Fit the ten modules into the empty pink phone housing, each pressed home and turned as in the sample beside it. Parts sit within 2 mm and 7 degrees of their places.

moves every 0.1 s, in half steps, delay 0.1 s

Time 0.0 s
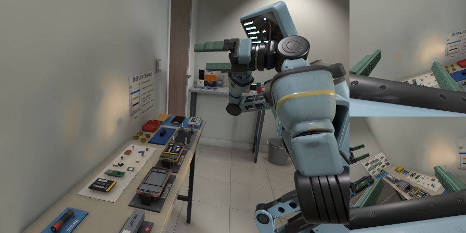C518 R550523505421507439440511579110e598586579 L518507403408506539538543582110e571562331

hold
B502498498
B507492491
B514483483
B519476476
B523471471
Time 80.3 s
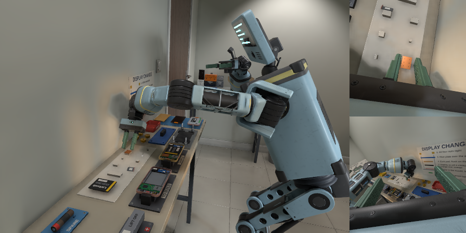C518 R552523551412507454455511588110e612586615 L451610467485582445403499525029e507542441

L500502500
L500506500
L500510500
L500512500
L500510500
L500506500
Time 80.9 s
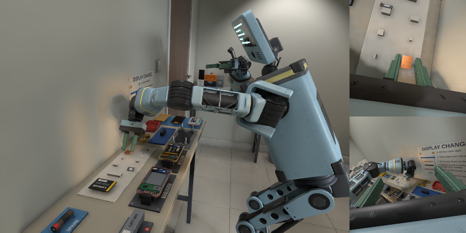C518 R552523551412507454455512588110e612586615 L451612467485582445403499525029e507543442

hold
hold
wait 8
L500502502498500500500
hold
L500500500
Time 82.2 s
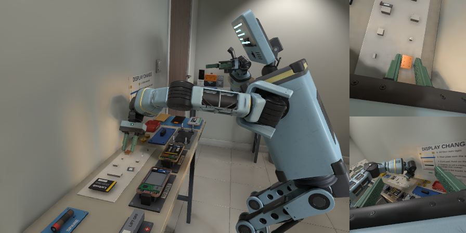C518 R552523551412507454455511588110e612586615 L451613468485582444403499525029e507544443

hold
hold
hold
L500500500500500500490
hold
hold
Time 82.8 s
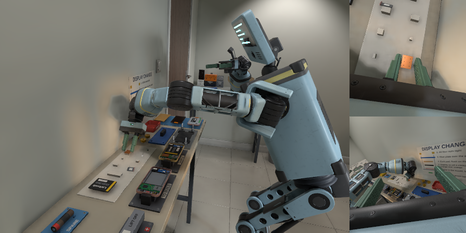C518 R552523551412507454455511588110e612586615 L451612467485582444403499525025e507543442

hold
hold
L500490500500500500497
L502476498
L504454490500506500500
L508442476500516498500
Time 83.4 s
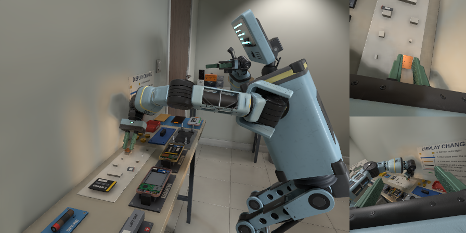C518 R552523551412507454455512588110e612586615 L451607467484582445404499527021e507540440

L518454448500532498500e518470408
L528474422500546500500
L532490410500554500500
L536498408500558498500
L538502408500560498500
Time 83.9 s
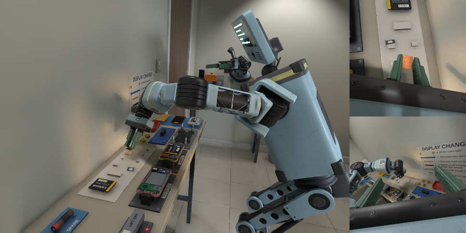C518 R552523551412507454455511588110e612586615 L457600449465582454420499560021e514535415

L538500408500560500500
L534502414500556500500
L532504422500552498500
L532504424500552498500e616618416
L534500418500554500500e630620434
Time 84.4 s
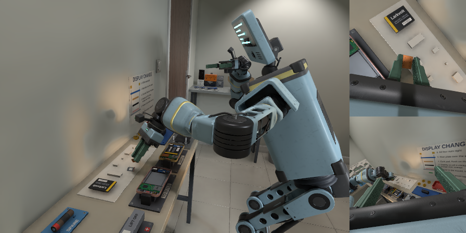C518 R552523551412507454455511588110e612586615 L466600426447582478461499592021e539554379

L536500408498556502500e634606454
L538500410498558502500
L536500414498556500500
L530502426500548500500
L522504444500538500500
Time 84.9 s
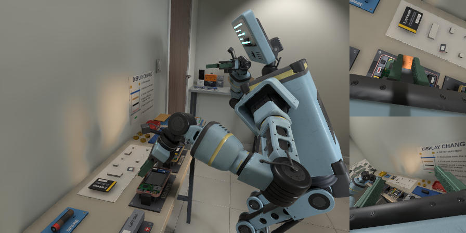C518 R552523551412507454455511588110e612586615 L476600403442581507511500599021e572580368

L512510470498522500500
L504514490
L500514498
L500510500
hold
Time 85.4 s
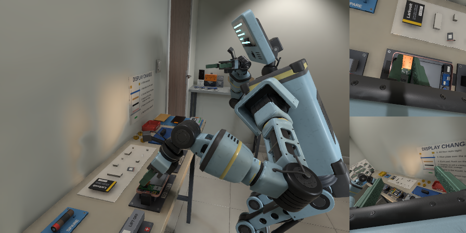C518 R552523551412507454455512588110e612586615 L478603397443581514525500597021e579584368

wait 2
L500502500
L500504500
L500508500502500500500
L500510500
L500510500
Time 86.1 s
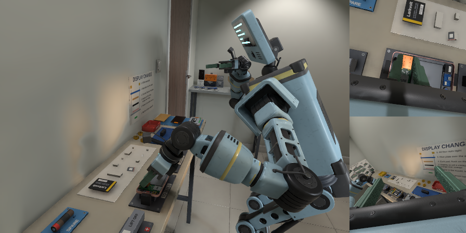C518 R552523551412507454455511588110e612586615 L478604397443581514525500597021e580584368

hold
L500502500
L500502500500500500503
hold
hold
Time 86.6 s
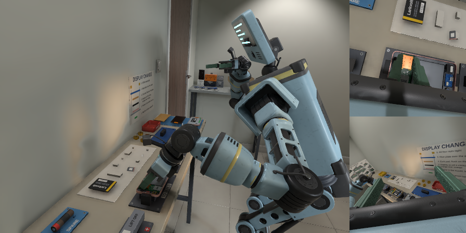C518 R552523551412507454455511588110e612586615 L478605397443581515525500597022e580585368

hold
hold
hold
hold
L500496500
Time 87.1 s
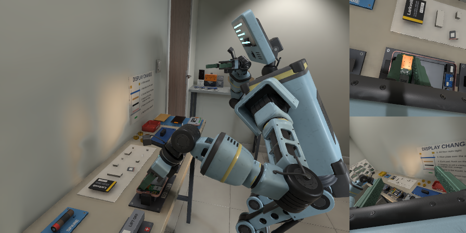C518 R552523551412507454455511588110e612586615 L478606397443581515525500597024e580585368

L500494500
L496494500
L494496502498500498500
hold
hold
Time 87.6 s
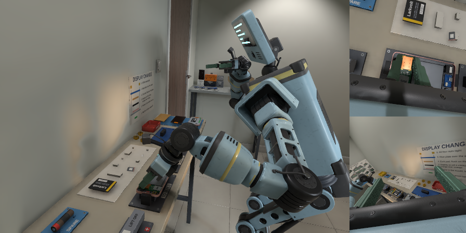C518 R552523551412507454455511588110e612586615 L478604397444581514525500597024e579584368

hold
L500500498500500500475
hold
L500500500
hold
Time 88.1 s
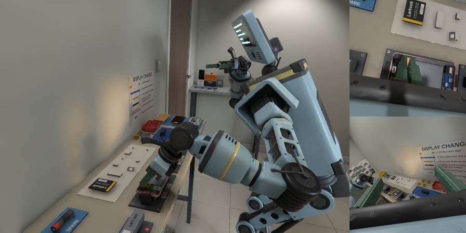C518 R552523551412507454455511588110e612586615 L477604397444582514525500597000e578584368

L500502500
L500504500
L500506500
L500510500
L498516500
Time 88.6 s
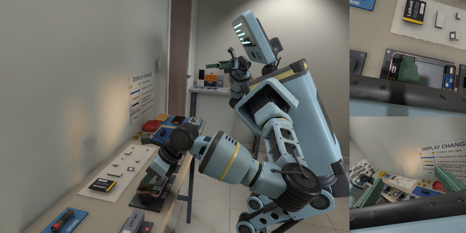C518 R552523551412507454455511588110e612586615 L477605397443581514525501597000e579584368

L498522500
L498526500
L496526500
L496526500
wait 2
L498516500
L498504500
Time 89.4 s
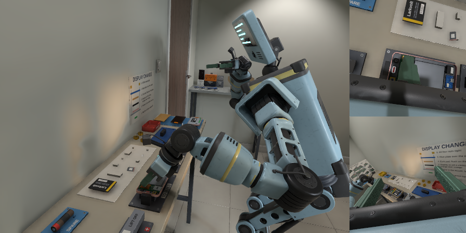C518 R553523551412507454455511588110e612586615 L478605397442580514525501597000e579585368

L498486502
L498468504500496498535
L494470514500482494500
L486486524498466490500
L478498534498452484500
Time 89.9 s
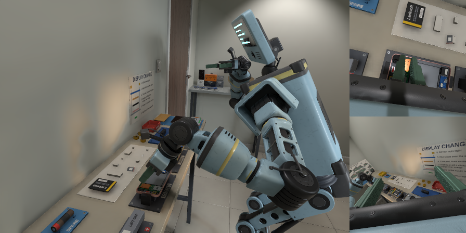C518 R552523551411507454455511588110e612586615 L477601399445583509516500599026e573580367

L476502538498444482500
L476502540500440482500
L478502542504440482500
L478502542506440482500
L478502540506440482500
